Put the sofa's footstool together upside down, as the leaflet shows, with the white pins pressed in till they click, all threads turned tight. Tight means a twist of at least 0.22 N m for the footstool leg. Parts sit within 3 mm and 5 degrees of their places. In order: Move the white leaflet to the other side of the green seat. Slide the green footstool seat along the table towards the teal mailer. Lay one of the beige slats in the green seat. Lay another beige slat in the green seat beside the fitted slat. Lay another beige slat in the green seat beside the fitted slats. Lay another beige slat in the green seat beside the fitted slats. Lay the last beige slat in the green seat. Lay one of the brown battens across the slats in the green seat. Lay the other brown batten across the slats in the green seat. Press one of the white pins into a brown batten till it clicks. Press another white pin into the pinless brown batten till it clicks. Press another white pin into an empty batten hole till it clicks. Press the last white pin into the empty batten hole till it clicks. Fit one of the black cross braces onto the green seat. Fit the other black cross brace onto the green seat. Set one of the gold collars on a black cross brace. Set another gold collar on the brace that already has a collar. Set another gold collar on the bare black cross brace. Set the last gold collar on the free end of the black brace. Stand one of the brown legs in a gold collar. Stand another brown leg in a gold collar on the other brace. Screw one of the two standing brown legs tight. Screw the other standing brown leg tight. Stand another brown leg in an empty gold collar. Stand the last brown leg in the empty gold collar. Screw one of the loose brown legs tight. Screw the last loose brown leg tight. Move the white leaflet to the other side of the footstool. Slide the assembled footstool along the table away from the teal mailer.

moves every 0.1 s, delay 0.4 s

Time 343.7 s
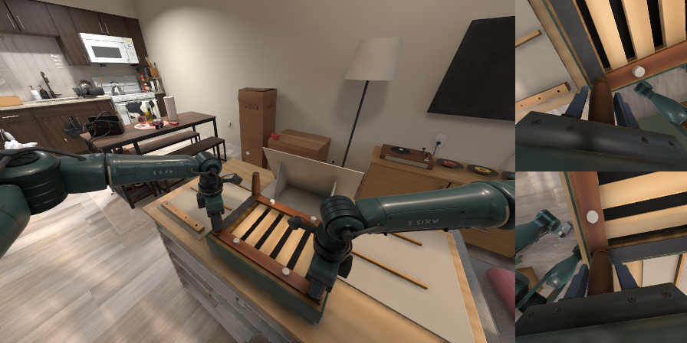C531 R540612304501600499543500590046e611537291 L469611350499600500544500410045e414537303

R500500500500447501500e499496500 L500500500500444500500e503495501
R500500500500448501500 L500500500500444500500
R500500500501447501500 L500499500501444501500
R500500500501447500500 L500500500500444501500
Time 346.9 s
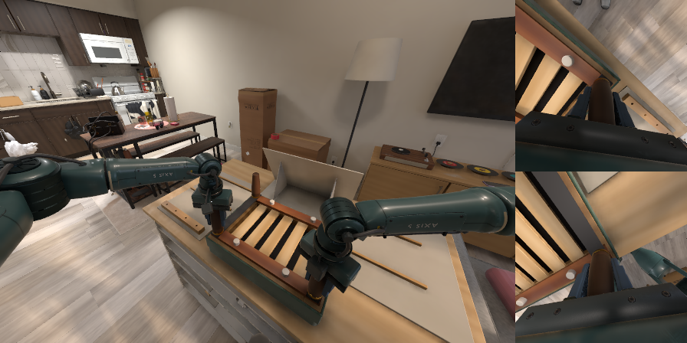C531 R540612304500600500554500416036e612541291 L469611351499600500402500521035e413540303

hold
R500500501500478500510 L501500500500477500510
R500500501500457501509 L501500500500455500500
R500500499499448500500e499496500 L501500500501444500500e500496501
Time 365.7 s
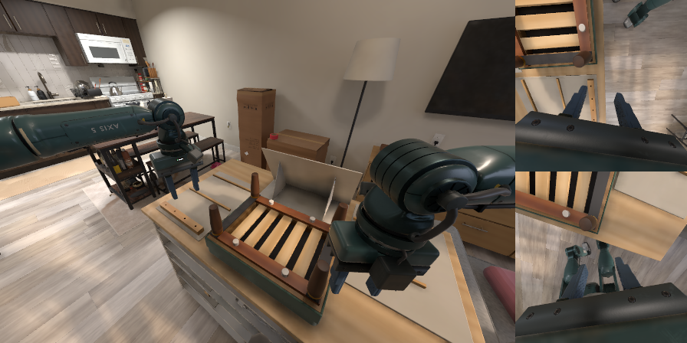C531 R543578286500600499600500495051e618523280 L451577347498600500424499435050e400525293

L500500500 B506529444
B507532439
B507535435
B508537432
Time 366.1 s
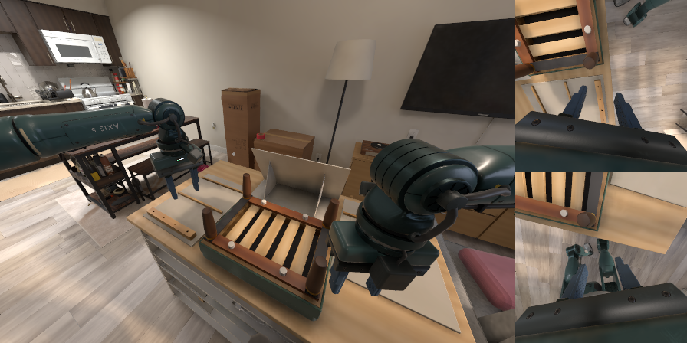C531 R543578286500600499600500495051e617523278 L452577347498600500424499435050e401525295

B508538429
B508538428
B508538427
B509538428
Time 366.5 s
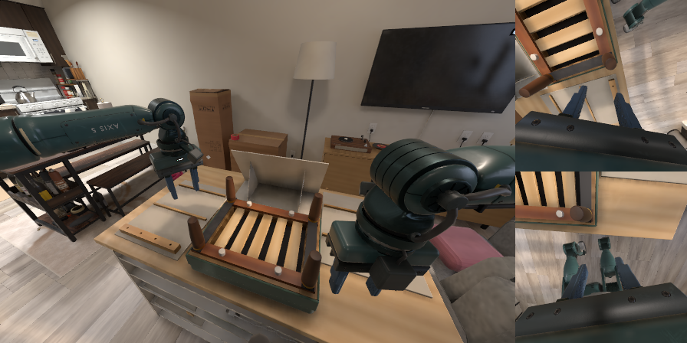C531 R543578286500600499600500495051e618523280 L451577347498600500424499435050e401525293

B509537429
B508536431
B507535435
B506533439
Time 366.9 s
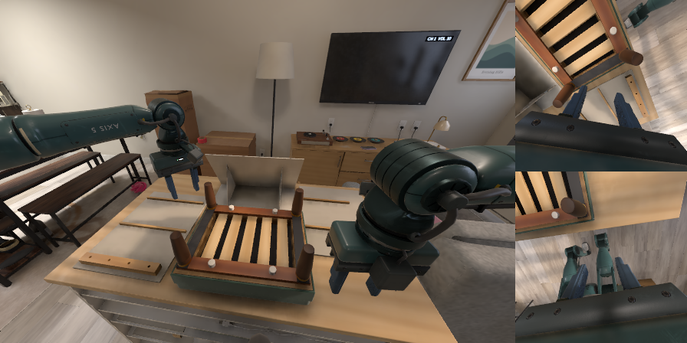C531 R543578286500600499600500495051e618523280 L452577347498600500424499435050e401525293

B506529444
B505526450
B504523457
B503519464
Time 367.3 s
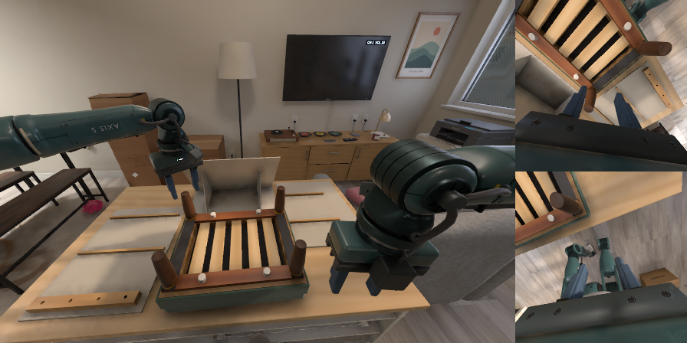C531 R543578286500600499600500495051e617523278 L452577347498600500424499435050e401525296

B503515471
B502511479
B501507488
hold
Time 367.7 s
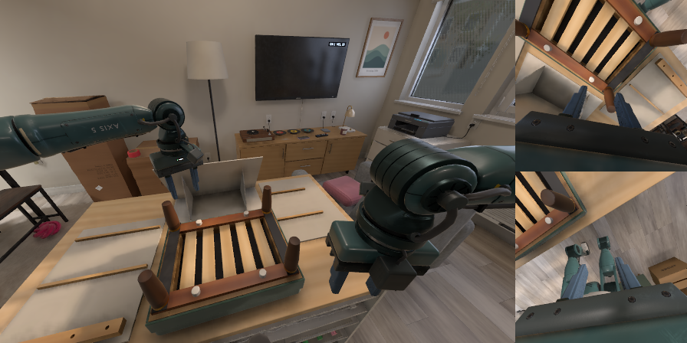C531 R543578286500600499600500495051e618523280 L452577347498600500424499435050e401525293

hold
hold
hold
hold
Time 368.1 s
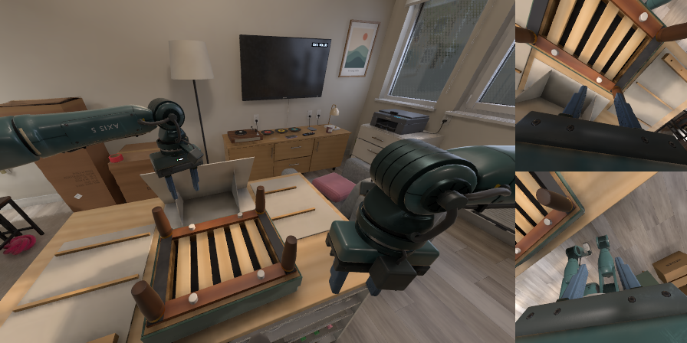C531 R543578286500600499600500495051e618523280 L452577347498600500424499435050e401525293

L500500506502495499510
R500500500500497500520 L500499512505490499500
R500500500500480500500 L499499518507486498500
R500500500500461501500 L499499521508484498500
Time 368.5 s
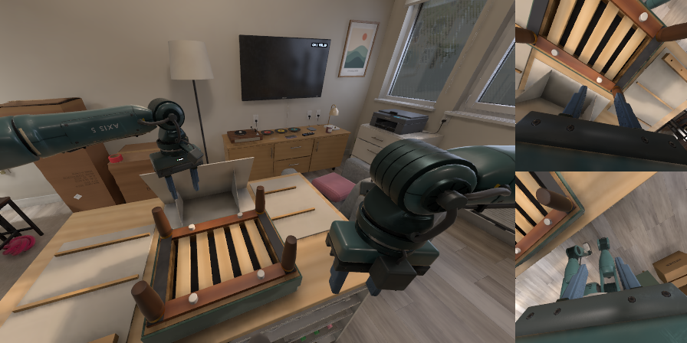C531 R543578286500600499600500495051e618523280 L452577347498600500424499435050e401525293

R500500500501451501500 L499499523508483498500
R500500500501449501500e500506502 L499499522508482498500
R500500500500449500500 L498498522508482497500
R500500500500449500500 L498498522509482497500
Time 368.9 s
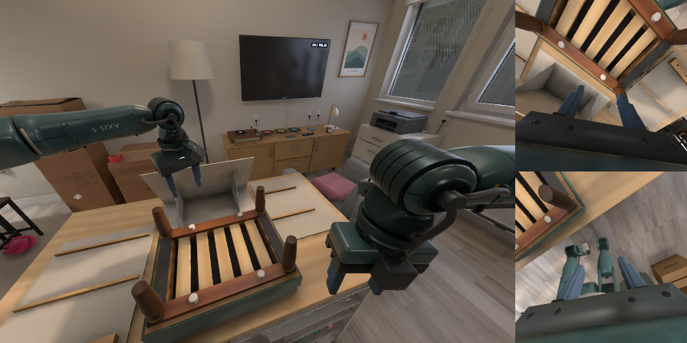C531 R543578286500600499599500515069e618524281 L451576353500600507435505424060e401525293

R500500500501450501500 L499499523509482498500
R500500500501453501500e501505501 L499499523508483498500
R500500500500470500500 L498498522508483498500
R500500500500488500500 L497498522509482498500
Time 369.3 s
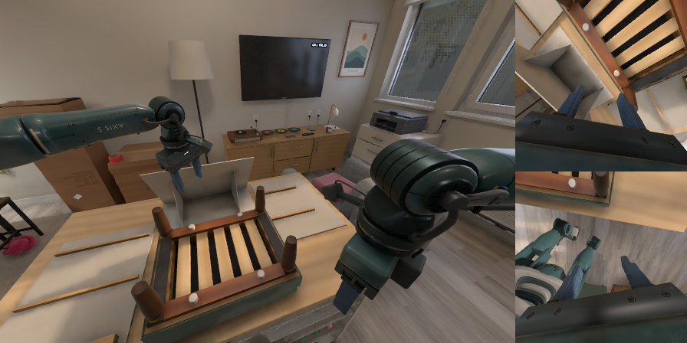C531 R543578286500600499563501577071e618527282 L450576362500598519457517411060e403525294

L498498522509482498500
L498498522509483498500
L498498522509483498500
L497498522508482498500
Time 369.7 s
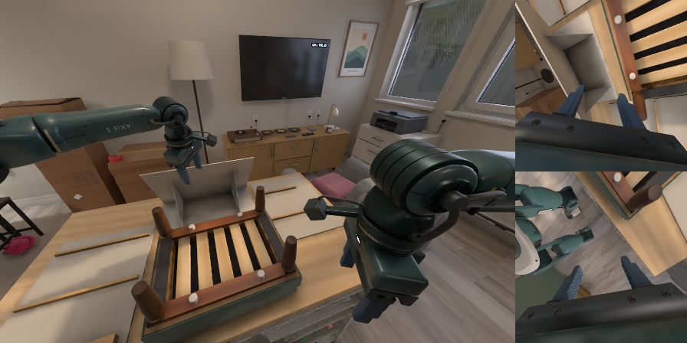C531 R543578286500600499514501599071e618529283 L450575372496595530481529406060e406525296

L497498521508482497500
L498498520508484498500
L498499517507487498500
L498499512505490499500
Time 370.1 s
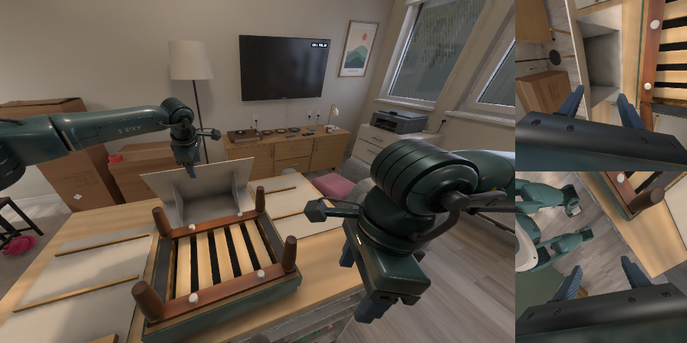C531 R543578286500600499514501599071e618529282 L449575380491592539503540408060e409525298

L499499506503494500500
L500499502
hold
hold
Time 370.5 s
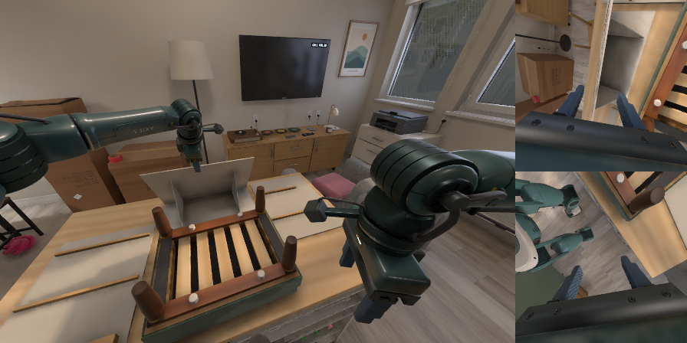C531 R543578286500600499514501599071e618529282 L448574388484587546526549417060e414526301

L499507504
L497514508
L496518510
L496518510
L497519510
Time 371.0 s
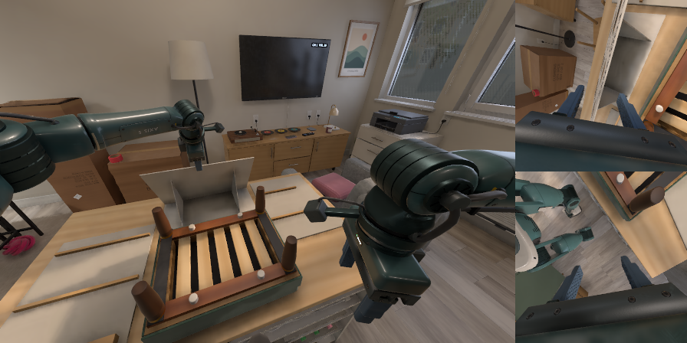C531 R543578286500600499514501599071e618529282 L448574390481586547530551419060e415526302

L497519510
L497516509
L497513507
L498507504
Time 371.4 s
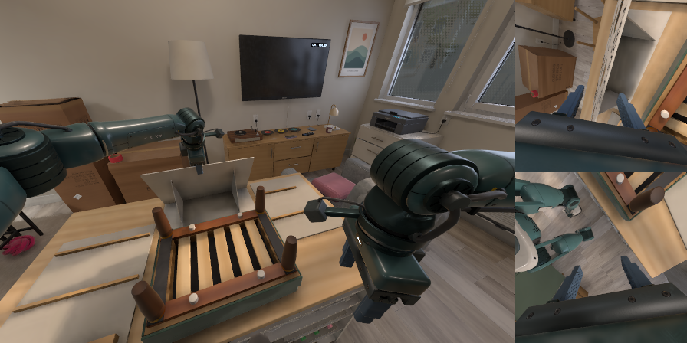C531 R543578286500600499514501599071e618529282 L446580393481586547530551419060e417529304

hold
hold
L501500500500500500496
hold
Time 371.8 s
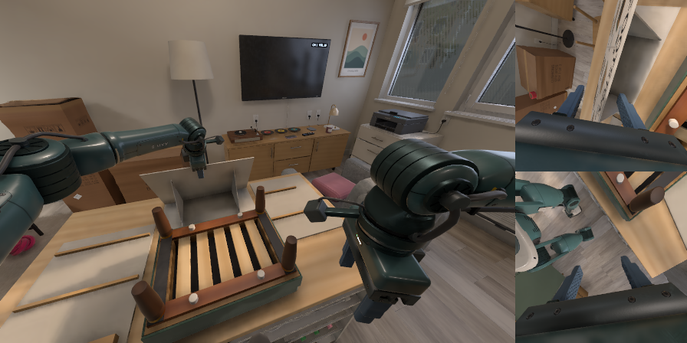C531 R543578286500600499514501599071e618529282 L445587397481586547530551419060e420534305

L500500500500500500496
hold
L500500500500500500496
hold
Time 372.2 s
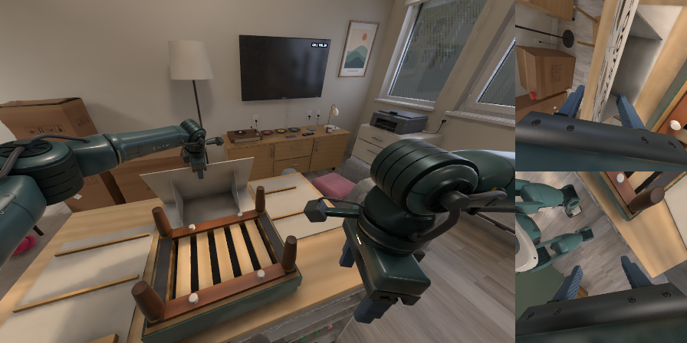C531 R543578286500600499514501599071e618529282 L445588398481586547530551419056e420534305

L500500500500500500496
hold
L500500500500500500496
hold
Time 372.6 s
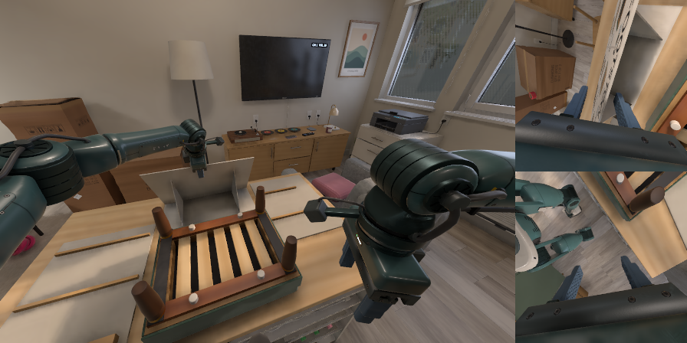C531 R543578286500600499514501599071e618529282 L445588398481586547530551419048e420534305

L500500500500500500496
hold
L500500500500500500496
hold
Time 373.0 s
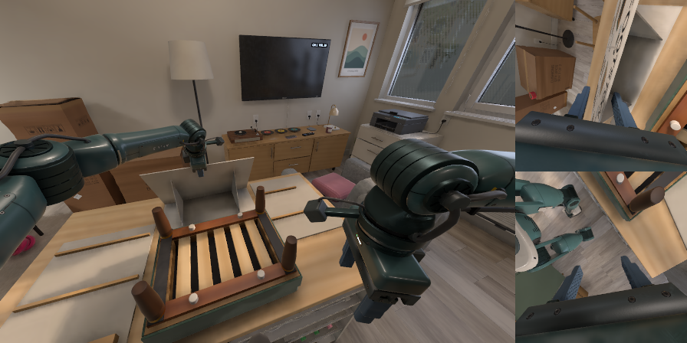C531 R543578286500600499514501599071e618529282 L445588398481586547530551419040e420534305

L500500500500500500496
hold
L500500500500500500496
hold
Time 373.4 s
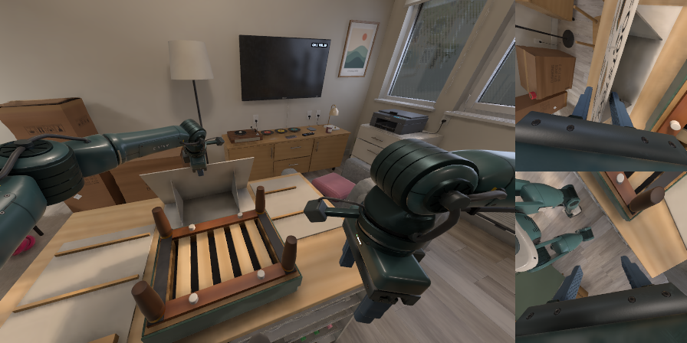C531 R543578286500600499514501599071e618529282 L445588398481586547530551419032e420534305

L500500500500500500496
hold
L500500500500500500496
hold
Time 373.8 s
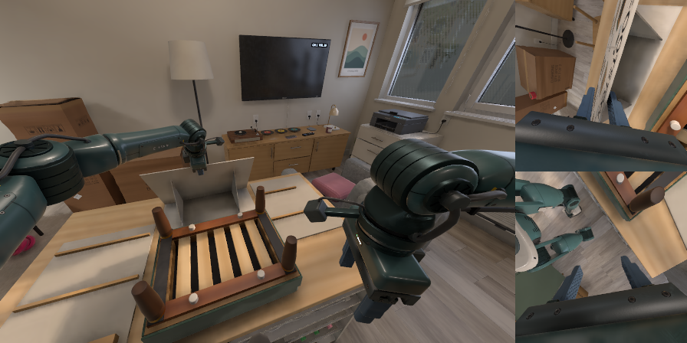C531 R543578286500600499514501599071e618529282 L445588398481586547530551419024e420534305

L500500500500500500496
hold
L500500500500500500497
hold
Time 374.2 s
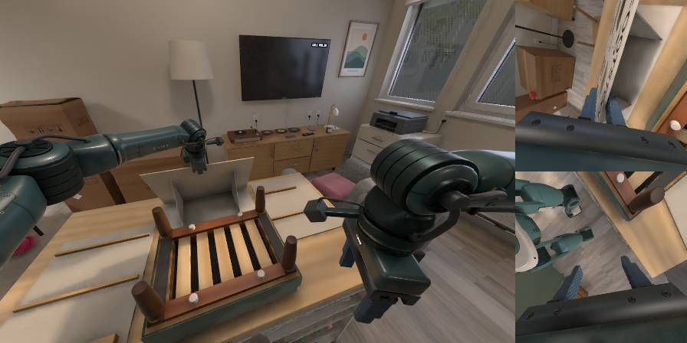C531 R543578286500600499514501599071e618529282 L445588398481586547530551419016e420534305

L500499500500500500497
hold
L500499500500500500497
hold
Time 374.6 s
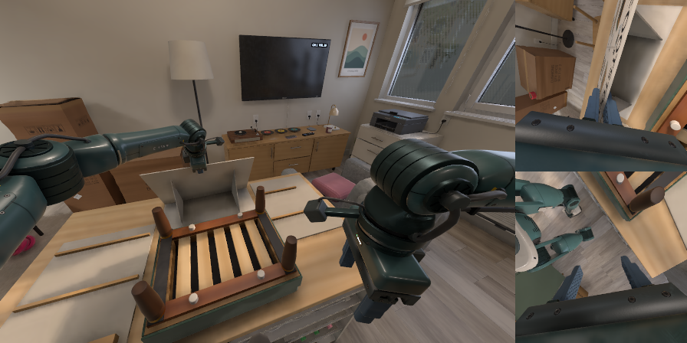C531 R543578286500600499514501599071e618529282 L445588398481586547530551419008e420534305

hold
L500498500501500500506
hold
hold
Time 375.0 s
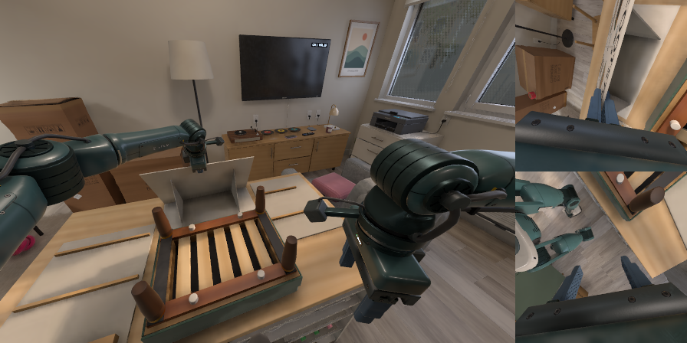C531 R543578286500600499514501599071e618529282 L445588397481586547530550419003e420534305

hold
hold
hold
hold
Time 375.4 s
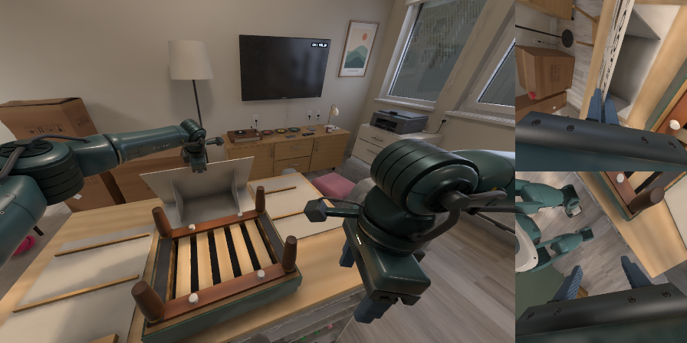C531 R543578286500600499514501599071e618529282 L445588397481586547530550419003e420534305

L501498500
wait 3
R499486500 L500491500e501491499
R498475500500498500500 L500482501e502489499
R493483500502491499500 L499476503
R488499501503485497500 L497476504
R485510502503482497500 L491472507501498500500
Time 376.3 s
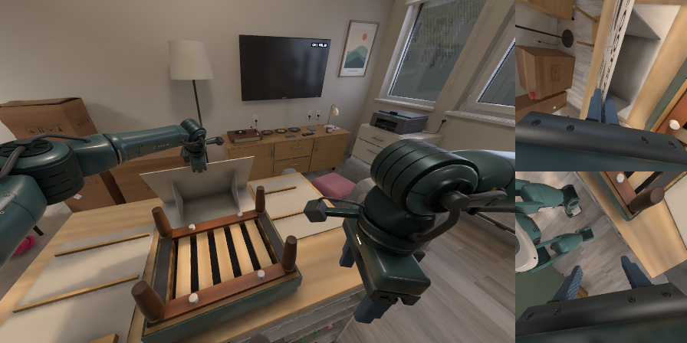C531 R543578286500600499514501599071e618529282 L445588397481586547530550419003e420534305

R484515502503482497500 L484470506501496499500
R484518501503482498500 L470478500501492499500
R484518502504482498500 L456489493501488500500
R484517502504482497500 L445496488500485500500
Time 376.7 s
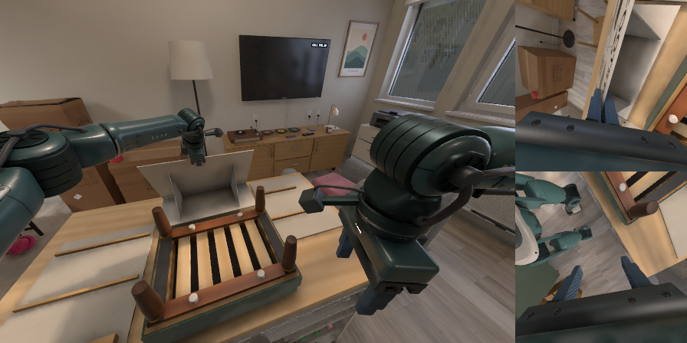C531 R540572286502600501502499600071e614525285 L444579398481587547530550419003e422530305

R484517502504482497500e478501515 L444497487499485499500
R484517502503482498500 L443498487499485499500
R484517502503482498500 L444498487500484500500
R484517502504482498500 L444497484500483500500
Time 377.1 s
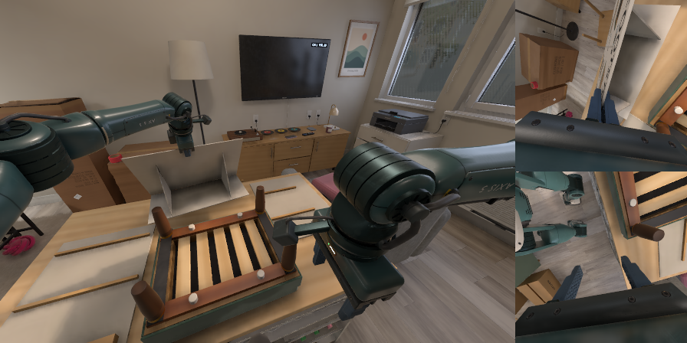C531 R533579287504600507476494597071e605527293 L432571398477587545539550423003e419527303

R484517502504482497500 L446497482500483499500
R484517502504482497500 L452497477499482499500
R483517502503483498500 L459497474499481499500
R484517501503483498500 L468497470500481498500
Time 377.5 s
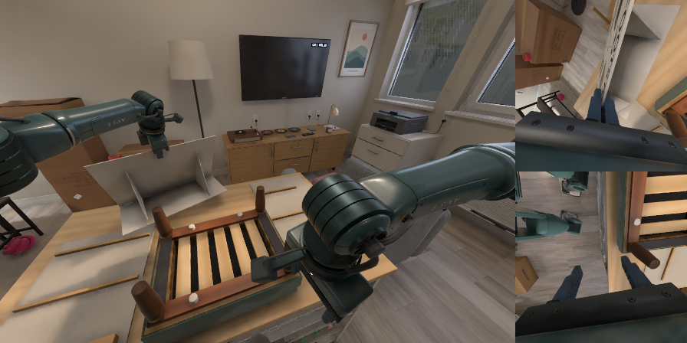C531 R527587288506599513451492587071e596529299 L408570393469588537557548433003e410527299

R484517502504482498500 L476496467501481498500
R483517502504482498500 L483497463500481498500
R483517502503482497500 L487497462500481498500e480494481
R483517502503482497500 L489497462500481498500e481495480
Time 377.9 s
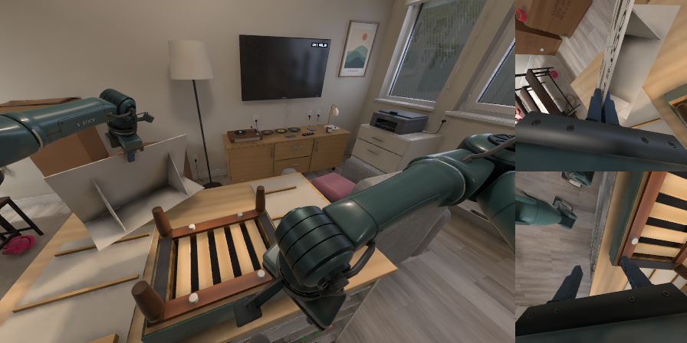C531 R520594289506598520429490570071e586532304 L388569383462589526573546450003e402526294

R483516501504482498500 L489497462500481498500e482497480
R483516501504482498500 L489497462500481498500
R484517502504482498500 L490497462500481498500
R483517502503482498500 L490497462500481498500
